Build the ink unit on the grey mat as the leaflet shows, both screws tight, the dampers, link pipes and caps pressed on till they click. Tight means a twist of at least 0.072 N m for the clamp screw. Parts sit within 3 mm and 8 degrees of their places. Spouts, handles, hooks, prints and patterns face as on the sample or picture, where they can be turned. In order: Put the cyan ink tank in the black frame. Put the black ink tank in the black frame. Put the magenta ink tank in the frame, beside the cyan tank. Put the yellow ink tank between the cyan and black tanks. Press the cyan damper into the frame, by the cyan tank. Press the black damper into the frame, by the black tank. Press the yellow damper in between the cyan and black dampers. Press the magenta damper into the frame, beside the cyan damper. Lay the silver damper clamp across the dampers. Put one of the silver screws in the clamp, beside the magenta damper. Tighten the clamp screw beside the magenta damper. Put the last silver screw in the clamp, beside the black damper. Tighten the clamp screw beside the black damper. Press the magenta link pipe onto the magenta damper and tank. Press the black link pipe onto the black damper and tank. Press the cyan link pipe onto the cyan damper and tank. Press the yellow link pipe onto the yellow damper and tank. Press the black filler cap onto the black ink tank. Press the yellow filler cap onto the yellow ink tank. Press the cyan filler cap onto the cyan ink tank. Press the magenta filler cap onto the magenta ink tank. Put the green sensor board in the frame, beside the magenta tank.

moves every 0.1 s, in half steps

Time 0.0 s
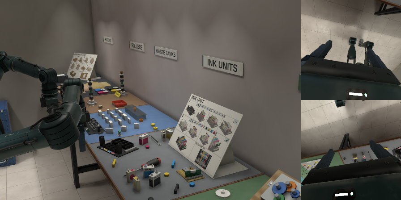C516 R432618525501600500461500592110e439575451 L390619588500600500540500408110e324552624

hold
B501501500
B503503500
B507506500
B510510500
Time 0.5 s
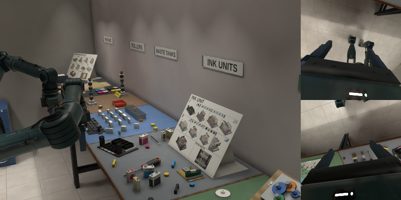C516 R433617526501600500461500592110e439575453 L390619590500600500540500408110e325552626

B514514500
B517517500
B520519501
B523522501
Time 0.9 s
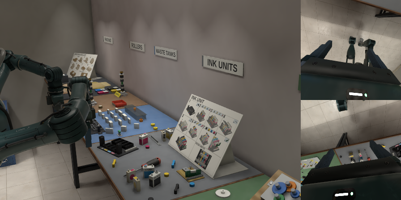C516 R436618536501600500461500592110e443575462 L394619599500600500540500409110e329552635

B526525500
B528527500
B530529501
B533532501
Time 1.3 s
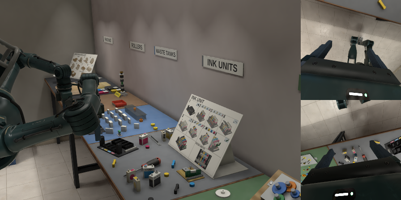C516 R443618551501600500460500592110e449575477 L400619614500600500541500409110e335552650

B535534500
B537536500
B538537501
B540538501
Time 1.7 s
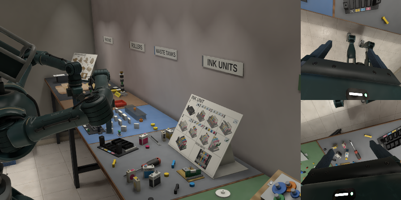C516 R451618571501600500460500592110e458575497 L408619634500600500541500409110e343552670

B541539501
B541540501
B541540501
B542540500
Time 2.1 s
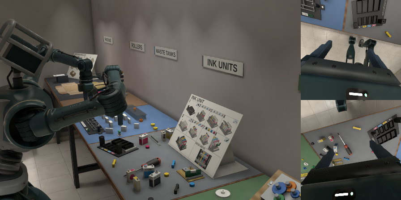C516 R460618594501600500460500592110e467575520 L417619657500600500541500409110e352552693

B542540500
B541540501
B540539501
B539538501
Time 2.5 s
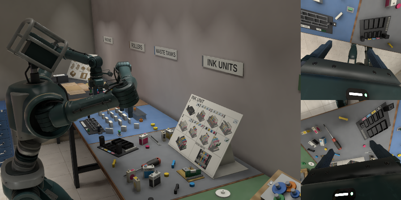C516 R469618617501600500460500592110e477575543 L427619680500600500541500409110e361552715

B538536500
B537535500
B535533501
B532532501
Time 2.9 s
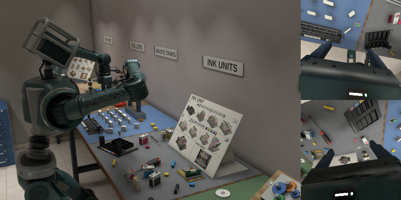C516 R478618637501600500460500592110e485575563 L435619700500600500541500409110e369552735

B530530501
B528527500
B525524500
B522521500
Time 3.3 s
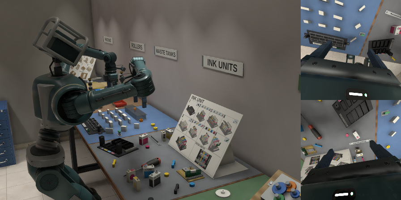C516 R484618653501600500460500591110e491575579 L441619716500600500541500409110e375552751

B519519500
B517516500
B513513501
B510509501
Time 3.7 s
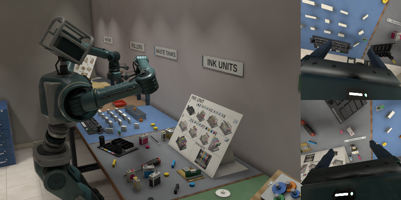C516 R488618663501600500460501591110e495575589 L445619726500600500541499409110e379552761

B506506500
hold
hold
hold
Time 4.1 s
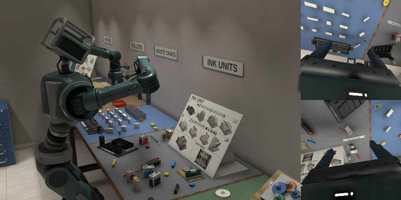C516 R488618664501600500460500591110e496575591 L445619727500600500541500409110e380552763

E495501
E476504
E446510
E412516
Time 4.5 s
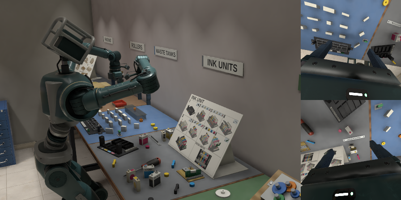C516 R488618664501600500460500591110e496575591 L445619727500600500541500409110e379552762

E383522
E365525
E362525
E373523
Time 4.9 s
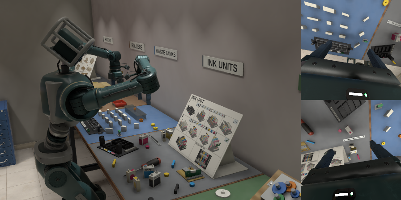C516 R488618664501600500460500591110e496575591 L445619727500600500541500409110e380552762

E398519
E433512
hold
hold
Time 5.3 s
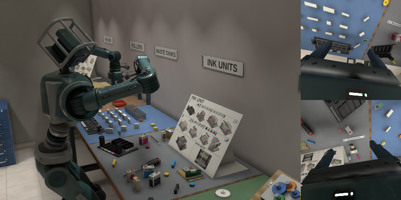C516 R488618664501600500460500591110e496575591 L445619727500600500541500409110e380552762

hold
hold
hold
hold
R500498491500514500460 L490494513500500496500
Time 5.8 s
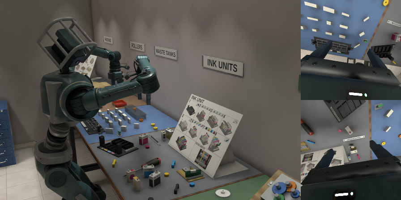C516 R488618664501600500460500591110e496575591 L445619727500600500541500409110e380552762

R500498480500532500460 L481486526499500492500
R500504465500552500460 L470476541499500487500
R502512454500568500465 L462470553500500485500
R503518446498576501500 L455466563500500480500
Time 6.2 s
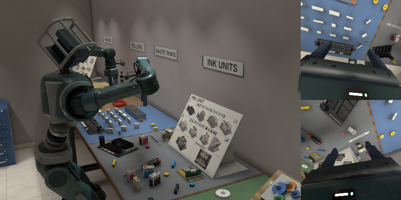C516 R489619658501600500494500600081e495576584 L440614736509600499541495409110e366560767

R503520446498580501500 L450462570499500478500
R503522446500582500500e486500443 L447460573499500478500
R502522445500582500500 L447460573499500478500
R502522445498582501500 L452462566500500480500
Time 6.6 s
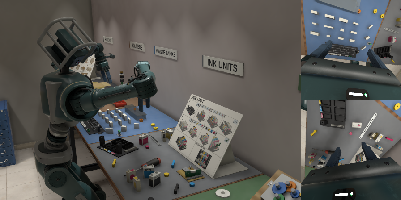C516 R489623646501600500551500586064e493576571 L428606751526597498540488409110e348584771

R503524446498582501500 L458466560502500484500
R503524446500584500500 L466474547502500488500
R502524445500582500500 L474480535500498491500
R502524445500582500500e474512446 L485488520
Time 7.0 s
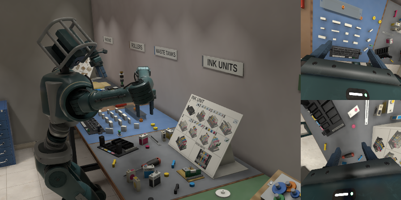C516 R490628634500600500591500542064e489579559 L421600761536593498538483409110e346599771

R503524446498582501500e472510447
R503522446498582501500e471512449 L501500502502500499500
R503524446500582500500e468520446
R503524446500582500500e465518450 L500500500500500500500
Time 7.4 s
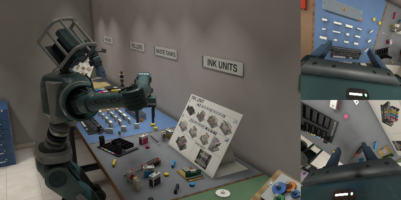C516 R490633623500600500598500482064e482583548 L420599762537593499538484409110e346600771

R503524446498582501500
R503522446498582501500
R502524445498582501500
R503524446500582500500
